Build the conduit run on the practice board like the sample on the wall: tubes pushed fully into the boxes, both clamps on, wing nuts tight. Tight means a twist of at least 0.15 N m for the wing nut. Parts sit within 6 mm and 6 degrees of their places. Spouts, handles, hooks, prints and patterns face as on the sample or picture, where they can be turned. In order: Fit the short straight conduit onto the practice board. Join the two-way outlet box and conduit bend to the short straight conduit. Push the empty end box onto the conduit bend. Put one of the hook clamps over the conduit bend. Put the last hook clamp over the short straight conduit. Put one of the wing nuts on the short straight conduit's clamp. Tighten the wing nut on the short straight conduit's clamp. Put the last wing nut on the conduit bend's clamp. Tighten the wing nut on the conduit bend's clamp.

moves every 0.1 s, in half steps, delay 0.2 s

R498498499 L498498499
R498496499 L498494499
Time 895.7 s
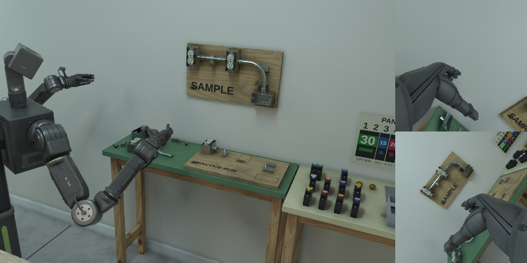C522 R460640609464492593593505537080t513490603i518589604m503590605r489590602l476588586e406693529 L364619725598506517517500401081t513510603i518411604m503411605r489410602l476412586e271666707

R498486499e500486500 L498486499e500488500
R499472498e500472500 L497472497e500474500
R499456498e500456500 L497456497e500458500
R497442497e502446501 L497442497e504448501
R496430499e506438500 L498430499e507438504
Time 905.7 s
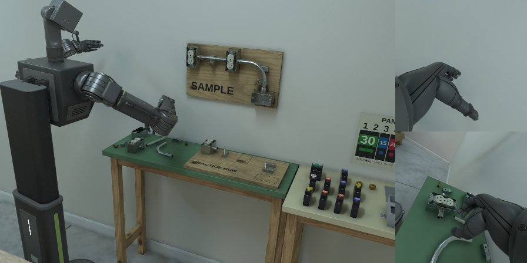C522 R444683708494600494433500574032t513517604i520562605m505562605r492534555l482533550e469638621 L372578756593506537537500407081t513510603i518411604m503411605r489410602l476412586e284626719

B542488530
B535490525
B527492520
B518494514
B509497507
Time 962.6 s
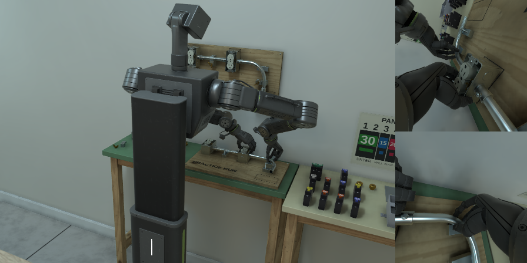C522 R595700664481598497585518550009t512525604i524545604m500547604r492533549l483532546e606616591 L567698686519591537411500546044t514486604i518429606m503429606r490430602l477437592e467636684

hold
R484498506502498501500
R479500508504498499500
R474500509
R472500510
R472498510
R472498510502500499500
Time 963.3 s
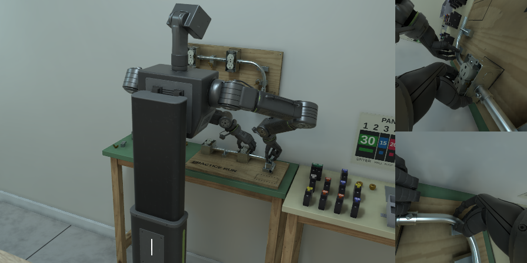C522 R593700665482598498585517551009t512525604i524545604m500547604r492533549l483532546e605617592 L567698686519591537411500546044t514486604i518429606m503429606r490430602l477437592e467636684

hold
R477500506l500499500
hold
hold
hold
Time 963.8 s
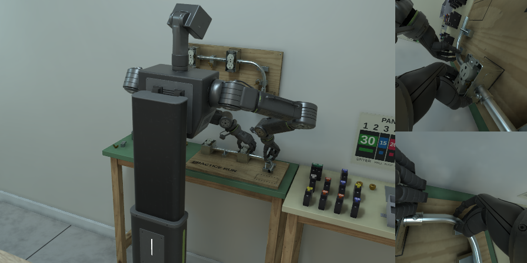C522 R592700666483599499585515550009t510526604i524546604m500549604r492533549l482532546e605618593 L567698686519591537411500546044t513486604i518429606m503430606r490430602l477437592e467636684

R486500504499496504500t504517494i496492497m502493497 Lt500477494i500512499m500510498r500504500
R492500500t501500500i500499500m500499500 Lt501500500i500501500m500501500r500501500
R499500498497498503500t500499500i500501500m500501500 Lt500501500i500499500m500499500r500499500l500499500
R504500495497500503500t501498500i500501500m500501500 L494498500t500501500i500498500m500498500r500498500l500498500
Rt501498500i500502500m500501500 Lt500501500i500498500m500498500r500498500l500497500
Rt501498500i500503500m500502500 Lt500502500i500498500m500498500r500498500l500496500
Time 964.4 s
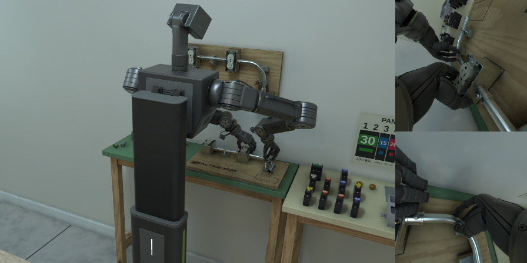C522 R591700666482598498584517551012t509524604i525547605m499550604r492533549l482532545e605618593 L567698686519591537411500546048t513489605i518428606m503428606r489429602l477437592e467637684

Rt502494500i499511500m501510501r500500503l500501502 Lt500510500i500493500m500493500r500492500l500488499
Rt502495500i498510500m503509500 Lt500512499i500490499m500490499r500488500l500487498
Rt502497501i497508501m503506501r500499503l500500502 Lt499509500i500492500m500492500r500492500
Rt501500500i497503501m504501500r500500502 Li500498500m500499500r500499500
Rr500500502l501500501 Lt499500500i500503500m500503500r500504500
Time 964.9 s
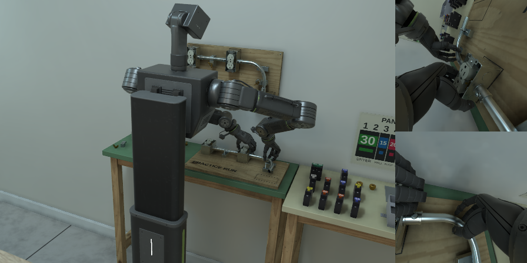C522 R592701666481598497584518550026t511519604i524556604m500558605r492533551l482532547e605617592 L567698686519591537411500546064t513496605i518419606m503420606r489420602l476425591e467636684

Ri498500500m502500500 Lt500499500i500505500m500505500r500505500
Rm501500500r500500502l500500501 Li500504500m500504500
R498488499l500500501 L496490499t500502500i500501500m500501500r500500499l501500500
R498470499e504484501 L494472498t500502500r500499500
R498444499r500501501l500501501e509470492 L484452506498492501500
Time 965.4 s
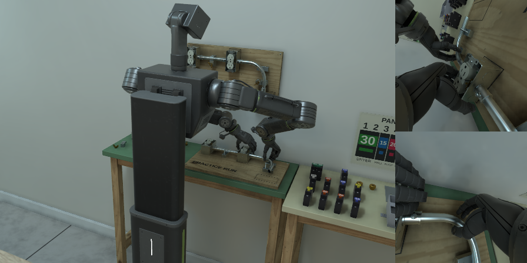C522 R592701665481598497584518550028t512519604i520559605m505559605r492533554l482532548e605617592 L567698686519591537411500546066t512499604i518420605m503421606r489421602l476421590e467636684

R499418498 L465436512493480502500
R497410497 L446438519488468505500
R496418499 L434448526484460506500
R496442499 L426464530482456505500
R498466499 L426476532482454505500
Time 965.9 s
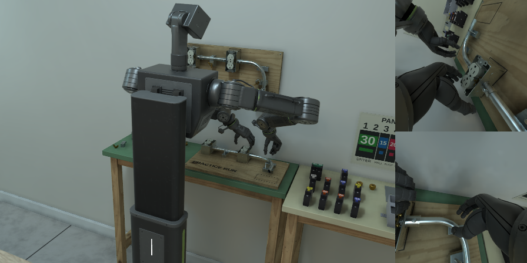C522 R593690665481598497584518550028t512519604i520559605m505559605r492534555l482533550e607612590 L563689688515592536408500538068t512501604i518420605m503421605r489420602l477421590e462634688

L424486531480454504500
L424490531480454502500e440504511
R496498499 L424492531481454501500
L424496531481454501500
L424498531482454499500
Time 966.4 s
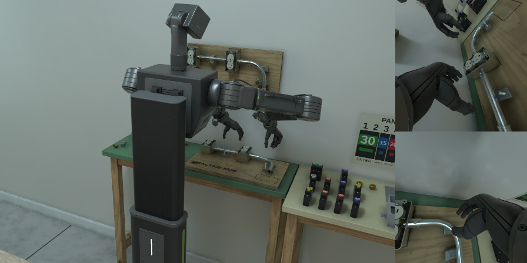C522 R593683665481598497584518550028t512519604i520559605m505559605r492534555l482533550e608609588 L548684694502597526400500507068t512501604i518420605m503421605r489420602l477421590e449635691

L422498531480454498500
L422498531480454496500
R498498499 L421498533481454494500
L421500533483454493500
L421500533483454493500
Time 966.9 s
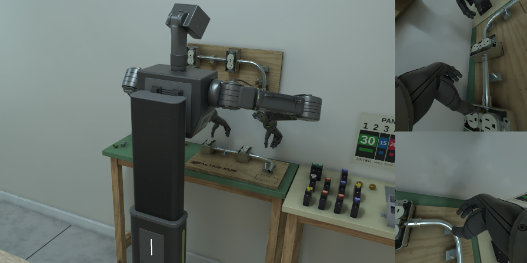C522 R592683665481598497584518550028t512519604i520559605m505559605r492534555l482533550e608609588 L532684700497599512403500475068t512501604i518420605m503421605r489420602l477421590e436637691

L422500531483454493500
L420500530482454490500
L420498530484454489500e429496485
L420500530485454487500e430492483
L420500530485454487500
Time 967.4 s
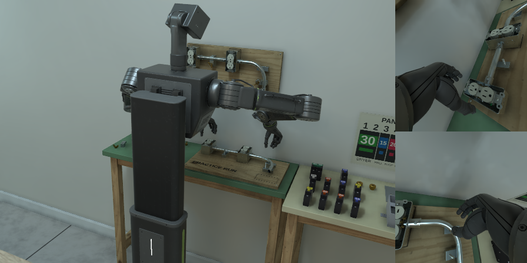C522 R592683665481598497584518550028t512519604i520559605m505559605r492534555l482533550e608609588 L517684707501600499416500445068t512501604i518420605m503421605r489420602l477421590e422639688

L420500530486454485500
L420500530488454486500
L420500530490454484500
L420500530490454484500
L421500528491454483500
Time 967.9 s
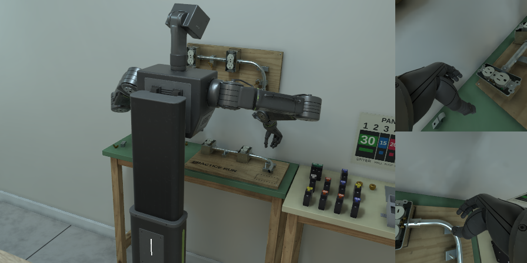C522 R592682666481598497584518550028t512519604i520559605m505559605r492534555l482533550e608609588 L502684713512599490438500422068t512501604i518420605m503421605r489420602l477421590e407637684

L421500528491454483500
L421498528493454483500
L421498528495454482500
L421500528497454482500
L419500526498456480500
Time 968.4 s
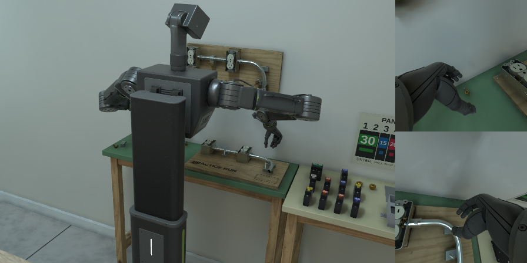C522 R592682666481598497584518550028t512519604i520559605m505559605r492534555l482533550e608609588 L485684720529595490469500405068t512501604i518420605m503421605r489420602l477421590e392634676

L419500526498456480500
L419500526499454481500e456472472
L421500526501454482500
L422500525501454482500
L424500525504454480500
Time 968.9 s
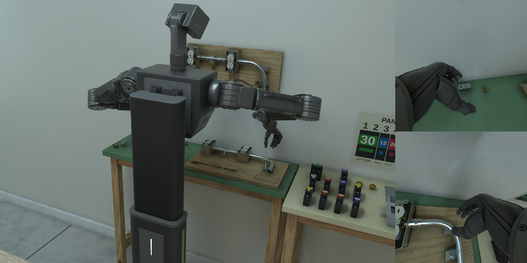C522 R592682666481598497584518550028t512519604i520559605m505559605r492534555l482533550e608609588 L471684725542591499497500400068t512501604i518420605m503421605r489420602l477421590e384630671

L424502523504454480500
L424502523506454481500
L422502525507454483500
L422500525509454484500
L424500525509452484500
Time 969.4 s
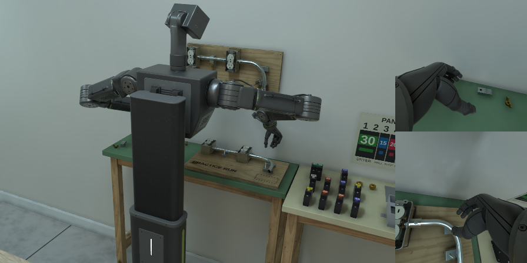C522 R592682666481598497584518550028t512519604i520559605m505559605r492534555l482533550e608609588 L455684731552584516529500404068t512501604i518420605m503421605r489420602l477421590e377625665

L424500523511452483500
L426502524511454483500e491498487
L424504523513454485500e493500488
L426504524513454485500
L426508524514454488500
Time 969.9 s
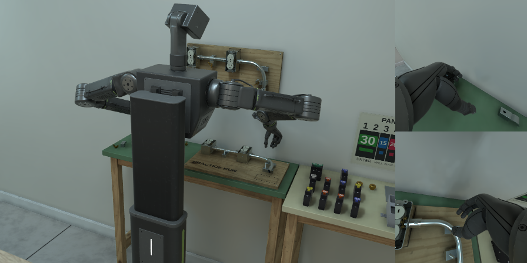C522 R592682666481598497584518550028t512519604i520559605m505559605r492534555l482533550e608609588 L440684737553576538558500419068t512501604i518420605m503421605r489420602l477421590e373624661

L428510524516454488500e506542475
L429516522516454488500e513564462
L435524520516458490500e520578456
L450532514511468493500e528580456
L469530507507480496500e525566464
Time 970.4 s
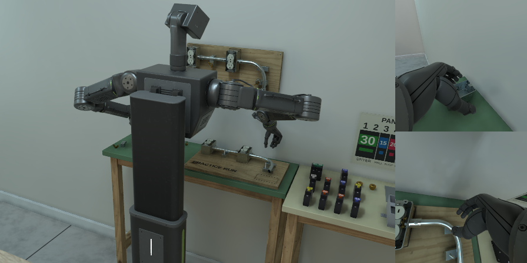C522 R592682666481598497584518550028t512519604i520559605m505559605r492534555l482533550e608609588 L425686744544566560581500441068t512501604i518420605m503421605r489420602l477421590e373628657

L485520502
hold
hold
L499500498
hold
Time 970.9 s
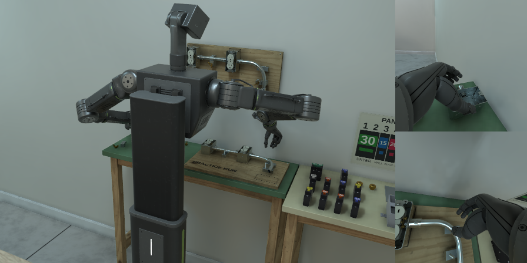C522 R592682666481598497584518550028t512519604i520559605m505559605r492534555l482533550e607609588 L418690746537562570588500453068t512501604i518420605m503421605r489420602l477421590e377639651

hold
hold
L501498498
R501500496 L502496499
hold
hold
R501498498
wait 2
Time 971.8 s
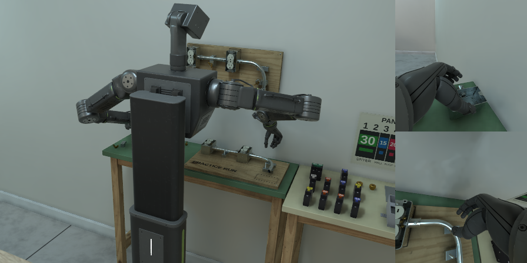C522 R592682665481598497584518550028t512519604i520559605m505559605r492534555l482533550e608609588 L418690746537562570589500454068t512501604i518420605m503421605r489420602l477421590e377639651

L499516498e513522491
L499532498e525542480
L499548498e535556473
L499552498e540560470
L499550496e542556471
L499542496e540550472
L499528496
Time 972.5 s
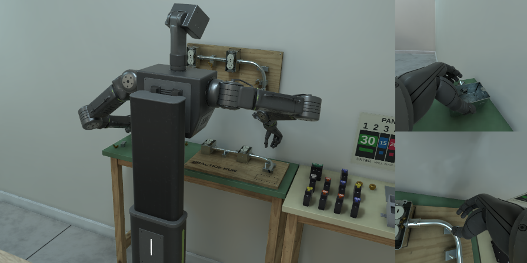C522 R592682665481598497584518550028t512519604i520559605m505559605r492534555l482533550e608609588 L418697746537562570589500453068t512501604i518420605m503421605r489420602l477421590e382646647

hold
hold
hold
L500500500
hold
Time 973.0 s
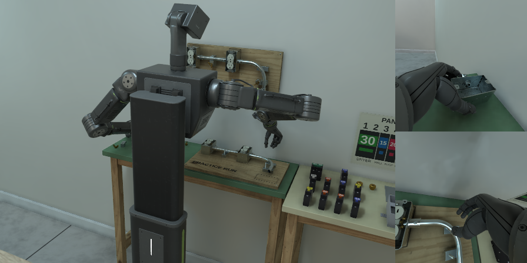C522 R592682665481598497584518550028t512519604i520559605m505559605r492534555l482533550e608609588 L418702746537562570589500454068t512501604i518420605m503421605r489420602l477421590e387653643

hold
Lt500494500i500505500m500505500r500505500l500510502
hold
L499498498m500505500r500505500
Lt500495500i500505500m500505500r500505500l500505500
Lt500495500i500505500m500505500r500505500l500504500
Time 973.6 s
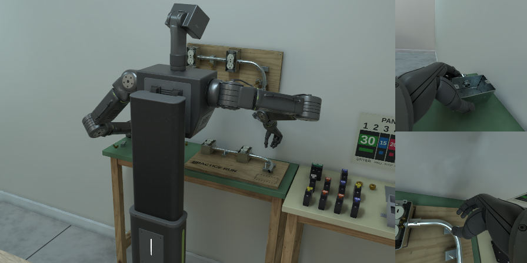C522 R592682665481598497584518550028t512519604i520559605m505559605r492534555l482533550e608609588 L418703746537562570589500454058t512496604i518425605m503425605r489425602l477430592e387653643

Lt500495500i500505500m500505500r500505500l500504500
Lt500495500i500505500m500505500r500505500l500505500
Lt501500500i500505500m500505500r500505500l499500500
Li500505500m500502500r500505500l500499500
Lt500498500i500501500r500505500l501500500
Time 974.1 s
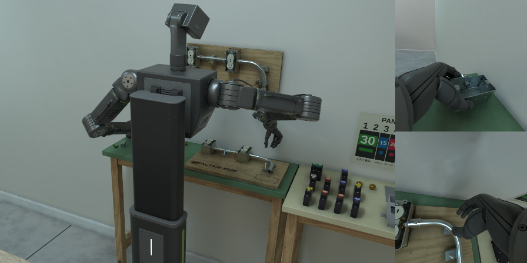C522 R592682665481598497584518550028t512519604i520559605m505559605r492534555l482533550e608609588 L418702746537562570589500454049t513492604i518431605m503431606r489431602l477435592e387653643

Lt501480498i500507499m500504499l500501500
Lt502462491i499516497m500509497r500504499
Lt504452483i499523494m500513496r500506499l500502500
Ll500502500
Lt503454482i500525493m501515496l500503500
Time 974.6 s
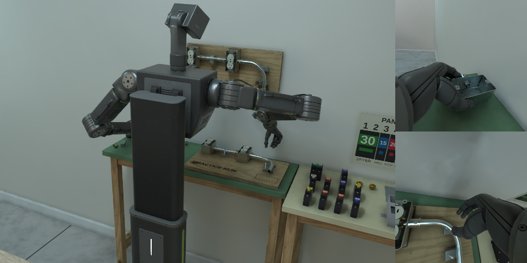C522 R592682665481598497584518550028t512519604i520559605m505559605r492534555l482533550e608609588 L418702746537562570589500454045t513491604i517433605m503433605r489434602l477435592e387653643

Lr501507499
Li500526493
Ll501503500
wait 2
Le497494510
Le485478523
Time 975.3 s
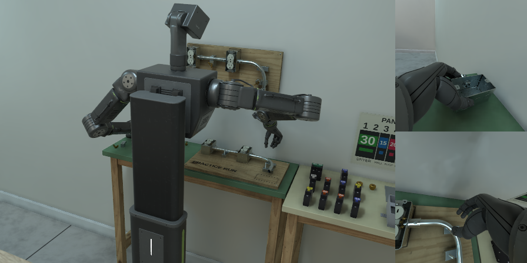C522 R592682665481598497584518550028t512519604i520559605m505559605r492534555l482533550e608609588 L418702746537562570589500454044t514490605i517433605m503433605r489434602l477437592e387653643

Le476464537
Rt500498500i500502500m500502500 Lt501454482e474454546
R497506497504498493500 L499484498e472448546
R495514496511494484500 L499466498e470448537
R492528493515492479500 L506432493e463442525
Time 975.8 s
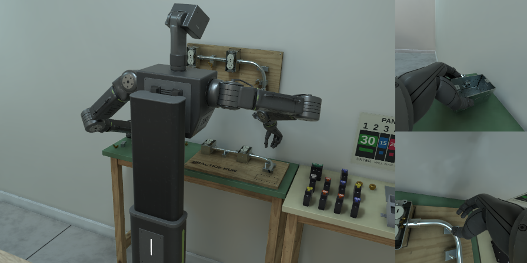C522 R592682665481598497584518550029t512518604i520560605m505560605r492534555l482533550e608609588 L418702746537561570589500454044t514490605i517433605m503433605r489434602l477437592e384648648

R492542491517492478500 L515402484500504500500e457432518
R492544491516494482500 L537388467500510500500e456428514
R494544492 L559392451500518500500
R497530495 L582414435500526500500
L598436423500530500500t500454482l502502500
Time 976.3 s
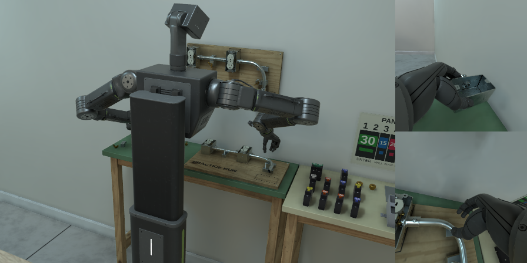C522 R591689665494600506583502555031t512517604i520561605m505561605r492534555l482533550e607613588 L421687743538562569587500451044t514490605i517433605m503433605r489434602l476437592e376636653

L609462416500532500500e500502494
L614480411502534501500e509524490
L615490409502534499500e518538489
L617496410501536498500e523548486
L617496410501536498500e528554483
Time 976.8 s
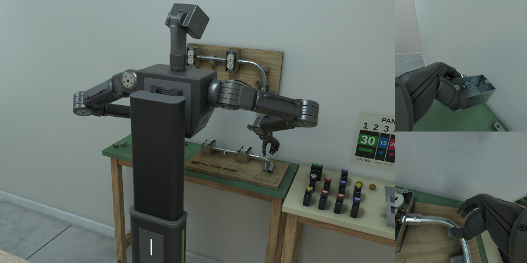C522 R591692665495600507583500556031t512517604i520561605m505561605r492534555l482533550e606615588 L444677726552562559574501433044t512490605i517433605m503433605r489434602l477436592e374633652

L617496410501536498500e534558483
L617498410501534498500e540562485
L617498410501534498500e546564485
L617496410501534498500e552564486
L617496410501536498500e557564486
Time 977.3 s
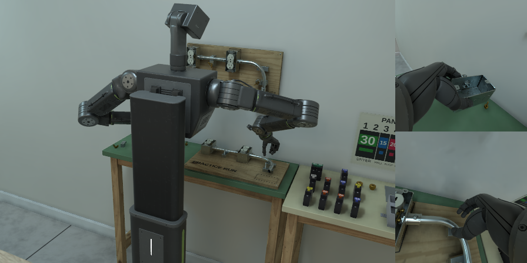C522 R591692665495600507583500556031t512517604i520561605m505561605r492534555l482533550e606615588 L468677708565562545557500418044t512490605i517433605m503433605r489434602l477436592e381644649

L617496410501536498500l501502500e561562485
L617496410501536498500e567560487
L617496410500536500500e570558488
L617496410502536501500e576554489
L617498410501536498500e581552489
